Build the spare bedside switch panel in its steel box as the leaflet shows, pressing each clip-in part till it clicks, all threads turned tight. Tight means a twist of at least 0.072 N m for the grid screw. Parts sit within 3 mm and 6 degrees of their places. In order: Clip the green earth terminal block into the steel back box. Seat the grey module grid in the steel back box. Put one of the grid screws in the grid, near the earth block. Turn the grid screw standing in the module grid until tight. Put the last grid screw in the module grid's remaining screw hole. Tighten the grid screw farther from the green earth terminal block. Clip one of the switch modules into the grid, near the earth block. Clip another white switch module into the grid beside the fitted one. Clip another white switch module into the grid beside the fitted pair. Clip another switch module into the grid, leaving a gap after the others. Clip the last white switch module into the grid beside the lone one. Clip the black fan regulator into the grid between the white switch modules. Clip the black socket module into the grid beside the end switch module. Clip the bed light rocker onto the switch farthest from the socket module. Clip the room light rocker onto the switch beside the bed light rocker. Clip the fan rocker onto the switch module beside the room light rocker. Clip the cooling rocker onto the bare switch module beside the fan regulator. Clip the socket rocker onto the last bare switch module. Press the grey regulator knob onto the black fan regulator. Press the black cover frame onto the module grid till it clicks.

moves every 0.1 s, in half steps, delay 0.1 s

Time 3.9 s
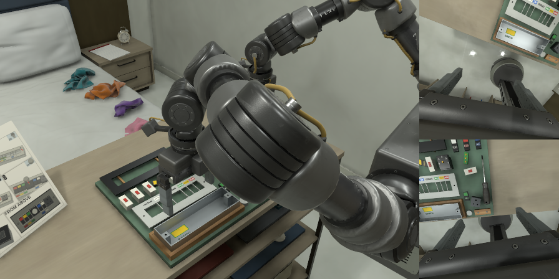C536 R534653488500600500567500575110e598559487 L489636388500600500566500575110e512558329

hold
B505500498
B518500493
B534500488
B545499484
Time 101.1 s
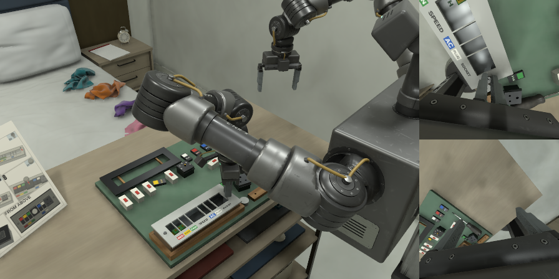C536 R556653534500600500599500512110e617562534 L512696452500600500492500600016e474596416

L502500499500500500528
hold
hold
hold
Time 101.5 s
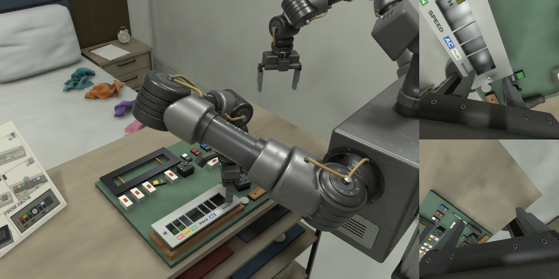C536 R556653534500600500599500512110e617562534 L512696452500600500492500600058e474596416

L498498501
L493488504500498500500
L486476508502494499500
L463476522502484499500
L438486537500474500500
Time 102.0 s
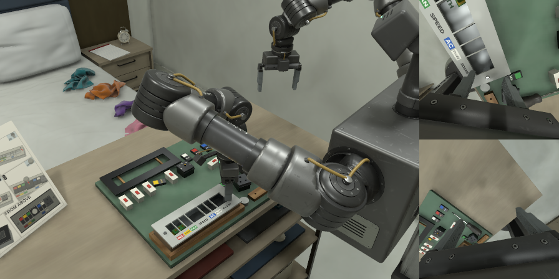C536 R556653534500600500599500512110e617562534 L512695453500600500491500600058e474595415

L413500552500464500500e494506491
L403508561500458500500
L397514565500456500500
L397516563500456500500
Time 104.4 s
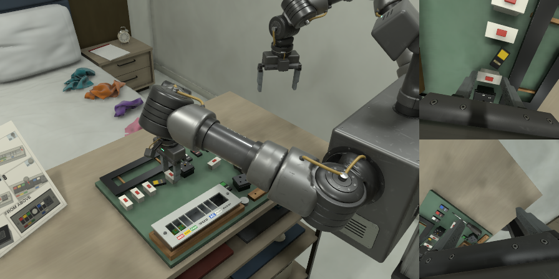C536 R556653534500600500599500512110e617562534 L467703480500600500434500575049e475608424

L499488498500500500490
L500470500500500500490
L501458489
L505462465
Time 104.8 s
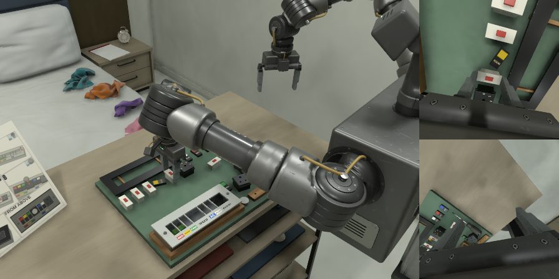C536 R556653534500600500599500512110e617562534 L467701480500600500434500575049e475606423

L509470433
L509472402e467466407
L512472381e466466387
L513472370e469470376
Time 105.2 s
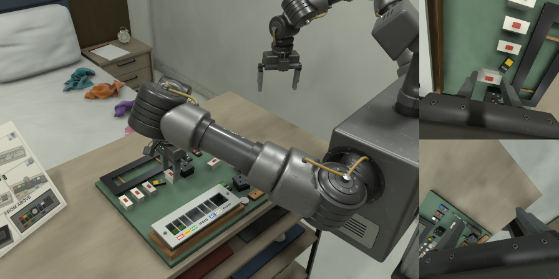C536 R556653534500600500599500512110e617562534 L469694468500600500434499575049e471600411

L514476368
L514480368
L515484370
L514490374
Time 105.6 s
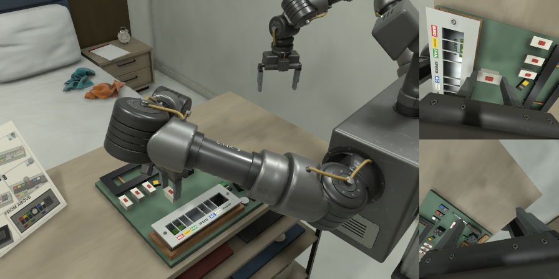C536 R556653534500600500599500512110e617562534 L472689442500600501434499575049e466596386

L512500391
L508512423
L505516455
hold
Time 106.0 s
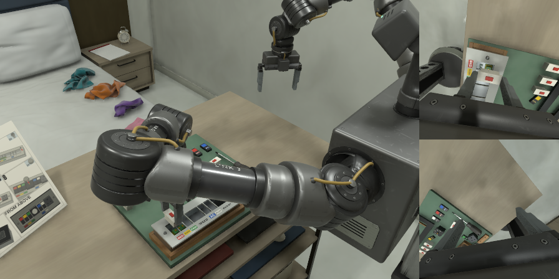C536 R556653533500600500599500512110e617562534 L474689421500600501434499575049e465598364

hold
hold
L502500499
hold
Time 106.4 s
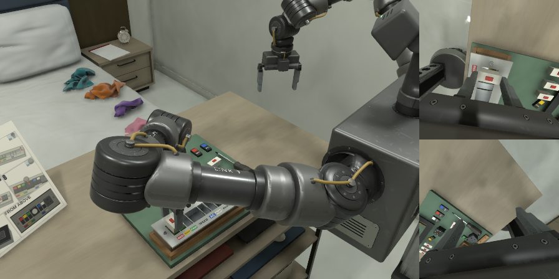C536 R556653534500600500599500512110e617562534 L474690419500600500434500575049e465599363

L500504500
L500508500
L500512500
L500512500e499502502
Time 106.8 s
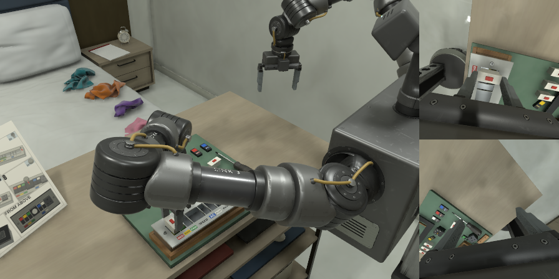C536 R556653534500600500599500512110e617562534 L474691418500600500434500575049e465599363

L500508500e501498502
hold
hold
hold
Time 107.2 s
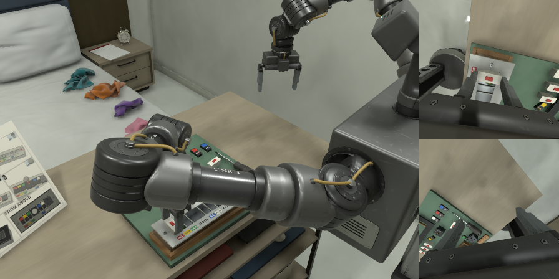C536 R556653534500600500599500512110e617562534 L474693418500600500434500575049e465600363

hold
L500512500
L500524500
L500530500
L502530499
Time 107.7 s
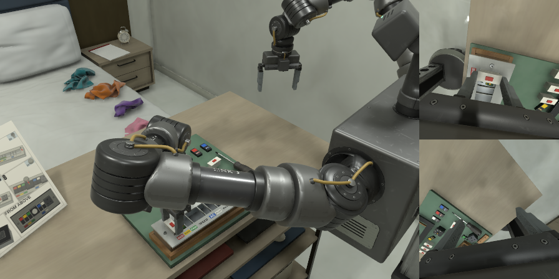C536 R556653534500600500599500512110e617562534 L474694418500600500434500575049e465601364

L502526499
L502516499
L502508499
L502502499
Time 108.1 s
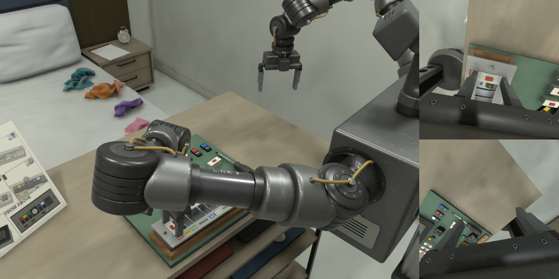C536 R556653534500600500599500512110e617562534 L474697419499600500434500575049e464602364

L502500499
hold
hold
hold
L502500499500500500510
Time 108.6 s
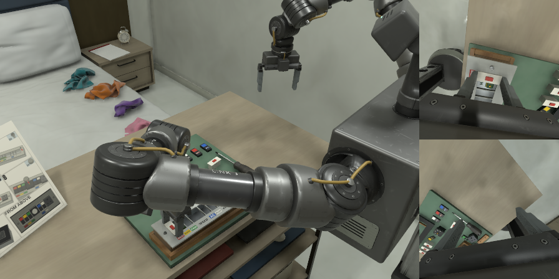C536 R556653534500600500599500512110e617562534 L474697419500600500434500575049e464602364

L502500499500500500509
hold
hold
L500496500
L498482501
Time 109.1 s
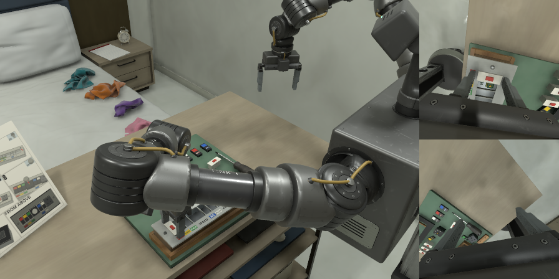C536 R556653534500600500599500512110e617562534 L474697418500600500434500575058e464602364

L493468506
L477468521
L456480537
L431496558e497490552
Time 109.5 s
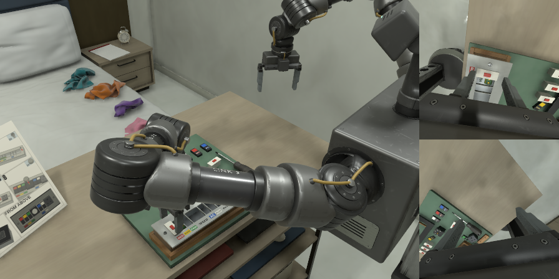C536 R556653534500600500599500512110e617562534 L472692420500600500434500575058e465600364

L414508573e496496571
L403518580e496506586
L405522579e498518594
L409524576e502520593
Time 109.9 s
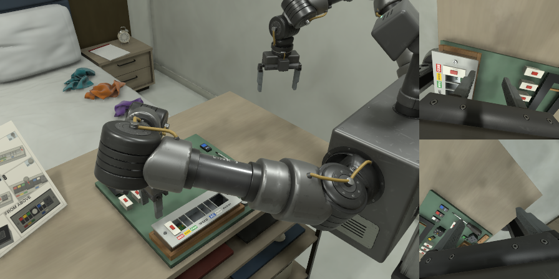C536 R556653534500600500599500512110e617562534 L456693433500600500434500575058e464599377

L417524570
L432520555
L454514537
L476506519
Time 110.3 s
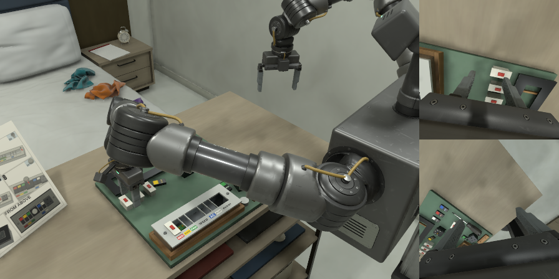C536 R556653534500600500599500512110e617562534 L440697447501600500434501575058e465604396

L491502506
hold
hold
hold
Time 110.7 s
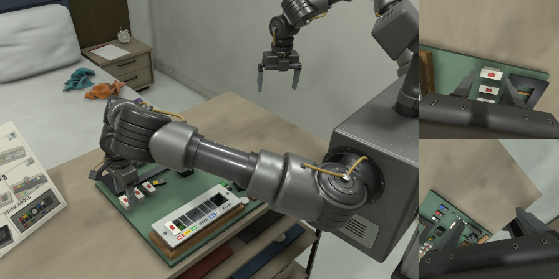C536 R556653534500600500599500512110e617562534 L437698449500600500434500575058e466605399

L497520503
L493536506
L495532505
L497512503
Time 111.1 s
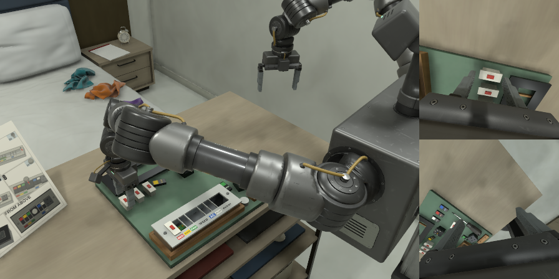C536 R556653534500600500599500512110e617562534 L436702450500600500434500575058e465608401

hold
hold
hold
hold
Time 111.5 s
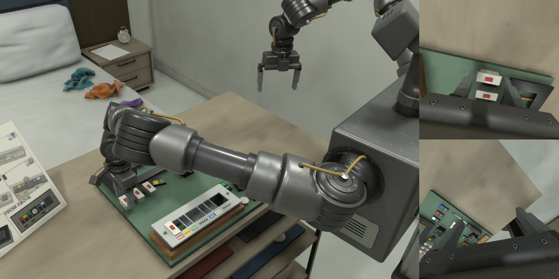C536 R556653534500600500599500512110e617562534 L436703450500600500434500575058e465609401

L500500500500500500460
L502500499500500500460
L502500499500500500460
L500500500500500500460
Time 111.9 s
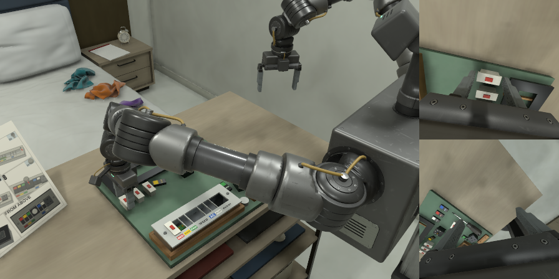C536 R556653534500600500599500512110e617562534 L435703450500600500434500575058e465609401

L500500500500500500490
L500500500500500500490
L502488499500500500490
L503468497
L518448489
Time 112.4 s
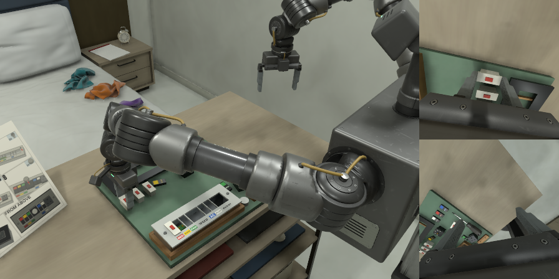C536 R556653534500600500599500512110e617562534 L436703450500600500434500575049e465608401

L540434473
L565430458
L579434446
L589444439
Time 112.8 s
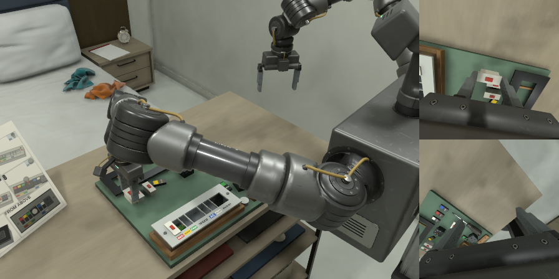C536 R556653534500600500599500512110e617562534 L441693447499600500434499575049e465600392

L593454436
L596466435e507474426
L600480434e507482432
L593502438e504498447
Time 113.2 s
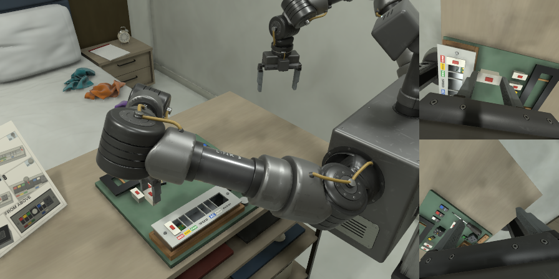C536 R556653534500600500599500512110e617562534 L461681433499600501434499575049e466593375

L577526448e498514463
L553542465
L528546482
L512538493
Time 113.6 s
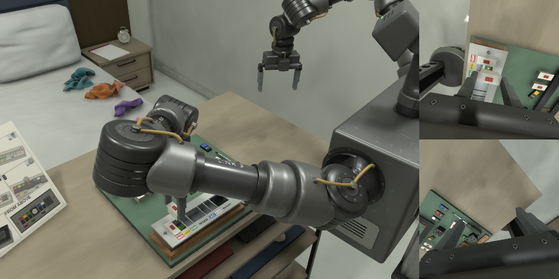C536 R556653534500600500599500512110e617562534 L477685423499600500434499575049e466595367

hold
L502504499
hold
hold
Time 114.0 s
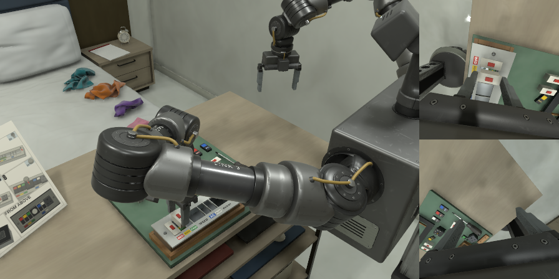C536 R556653534500600500599500512110e617562534 L478689422500600500434500575049e465598367

L500506500
L500510500
L499514498
L500512500
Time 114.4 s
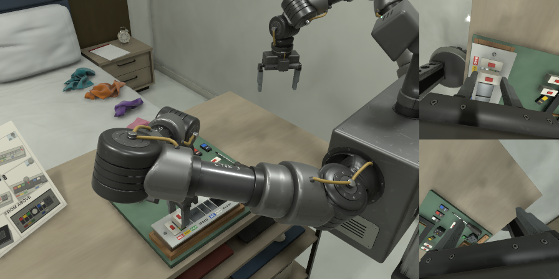C536 R556653534500600500599500512110e617562534 L478691422500600500434500575049e465598367

L502508499
hold
hold
hold
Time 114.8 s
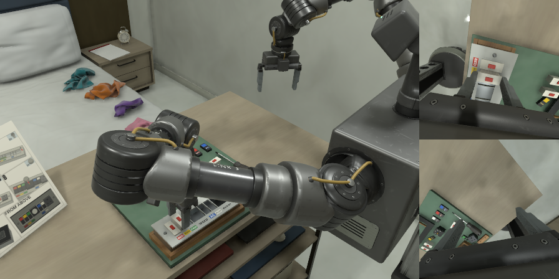C536 R556653534500600500599500512110e617562534 L478692422499600500434500575049e465599368

L500512500
L500524500
L502530499
L502530499
L502524499
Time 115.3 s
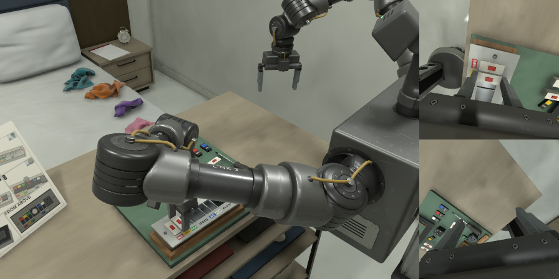C536 R556653534500600500599500512110e617562534 L478695422499600500434499575049e464601368

hold
L502506499
L502500499
L502498499
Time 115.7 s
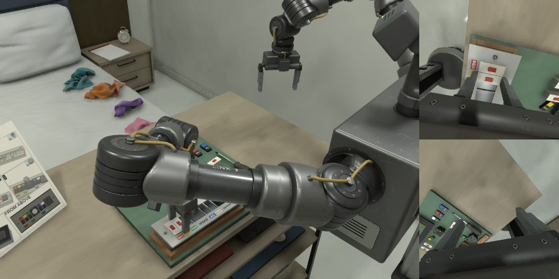C536 R556653534500600500599500512110e617562534 L478697422499600500434499575049e464602369

hold
hold
L502498501499500498510
L502498501499500498509
hold
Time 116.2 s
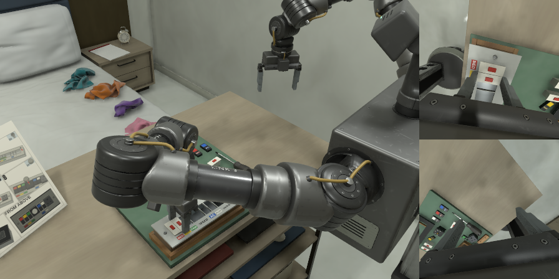C536 R556653534500600500599500512110e617562534 L478697422500600500434500575049e464602369

L500498500
L498490501
L498474501
L487466514e505476503
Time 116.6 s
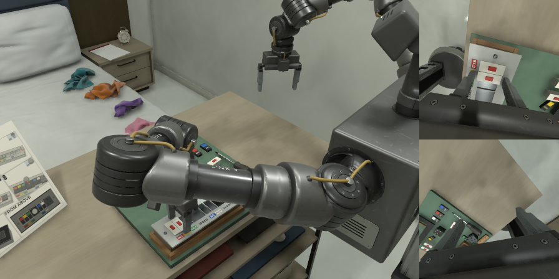C536 R556653534500600500599500512110e617562534 L478696422500600500434500575058e464602368

L469474533e504476522
L447488556
L428504577
L418516588
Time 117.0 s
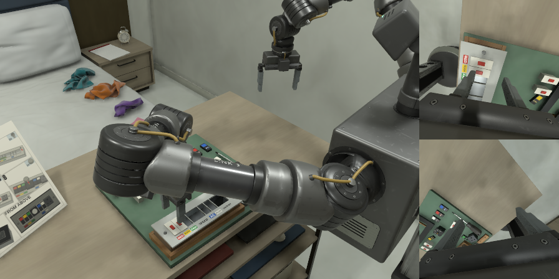C536 R556653533500600500599500512110e617562534 L473691428500600500434500575058e464598372

L415522591
L414524589
L419524586e512520598
L430522572e515518587
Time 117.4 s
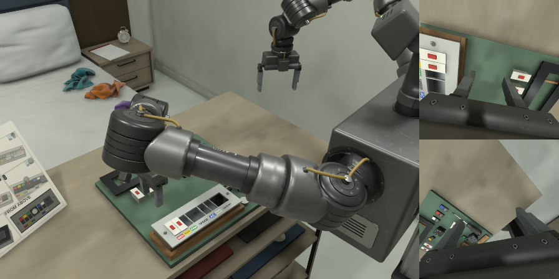C536 R556653534500600500599500512110e617562534 L456694446501600499434501575058e464601390

L448516555
L468510534
L485504514
hold
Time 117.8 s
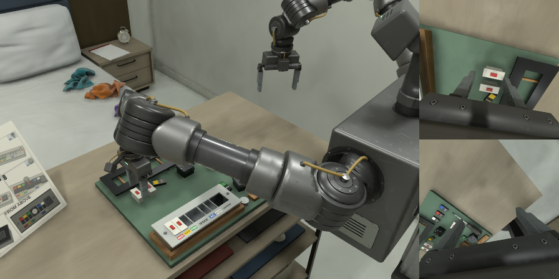C536 R556653534500600500599500512110e617562534 L445698457501600500434501575058e467605405

hold
hold
L497520503
L495536505
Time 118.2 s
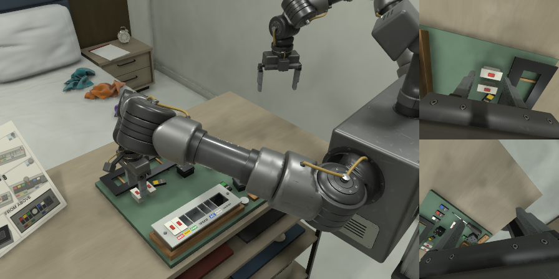C536 R556653534500600500599500512110e617562534 L444698458500600500434500575058e467605405

L497532503
hold
hold
hold
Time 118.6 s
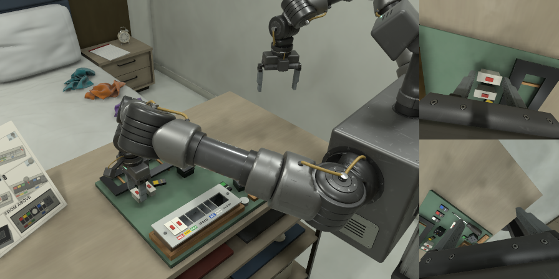C536 R556653534500600500599500512110e617562534 L443703458500600500434500575058e467609407

hold
hold
L498500501500500500460
L500500500500500500460
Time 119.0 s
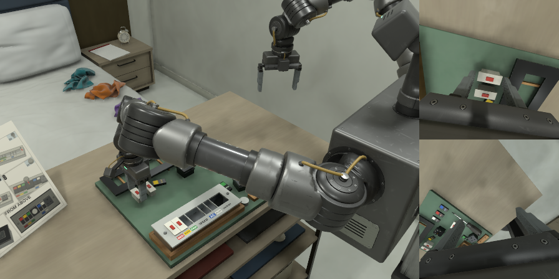C536 R556653534500600500599500512110e617562534 L443703458500600500434500575058e467608407

L500500500500500500460
L502500499500500500490
L500496500500500500490
L502478499500500500490
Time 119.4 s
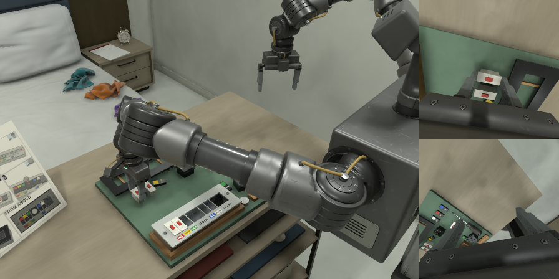C536 R556653534500600500599500512110e617562534 L443703458500600500434500575049e467608407

L507454494
L524430481
L544418463
L564422446
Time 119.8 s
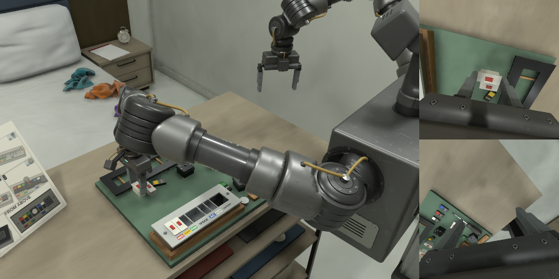C536 R556653534500600500599500512110e617562534 L446693456500600500434500575049e467603403

L578434434
L586448427
L589462424
L593480421e502480423
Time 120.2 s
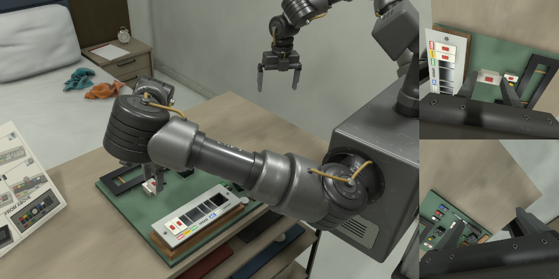C536 R556653534500600500599500512110e617562534 L462680443499600501434499575049e466594387

L591498424
L581522433
L564544446
L539552467
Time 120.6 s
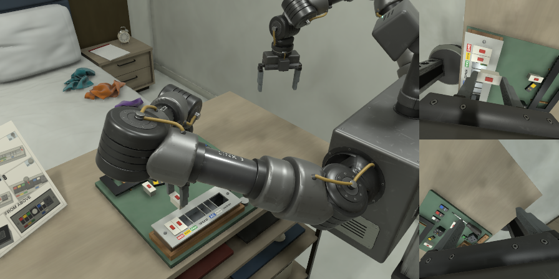C536 R556653534500600500599500512110e617562534 L479681429499600500434499575049e467592373

L519546485
L507528496
hold
hold
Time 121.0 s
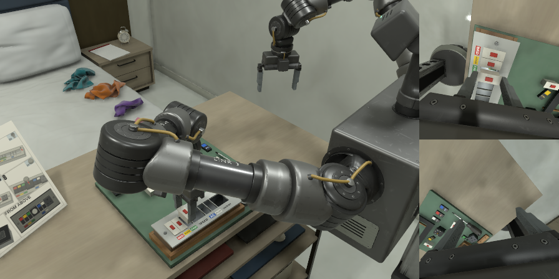C536 R556653534500600500599500512110e617562534 L482689426500600500434500575049e465597372

hold
L500500500
L500504500
L500508500
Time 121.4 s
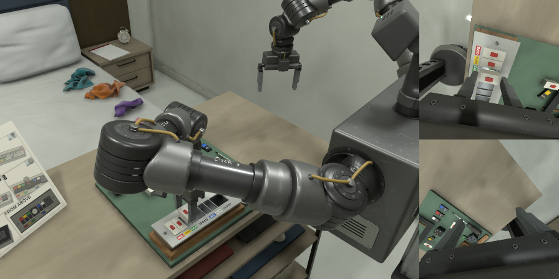C536 R556653534500600500599500512110e617562534 L483689426500600500434500575049e465598372

L500512500
L500514500
L500512500
hold
